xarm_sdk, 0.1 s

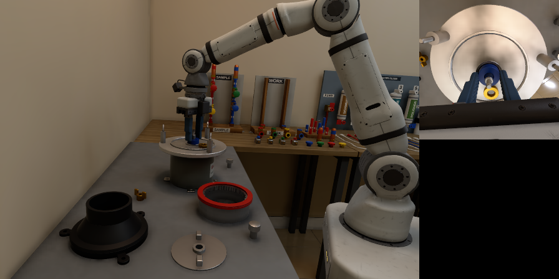R 588 -14 971, 0 0 -100, -33 -95 0, 35. Camera 268 748 1175, 32 -91 -25, -94 -34 6
arm.set_servo_cartesian([587.5, -14.1, 971.0, 179.9, 0.0, -19.0])
arm.set_gripper_position(268)

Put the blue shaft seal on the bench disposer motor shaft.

arm.set_servo_cartesian([587.6, -14.1, 964.8, 179.9, 0.0, -19.1])
arm.set_gripper_position(0)
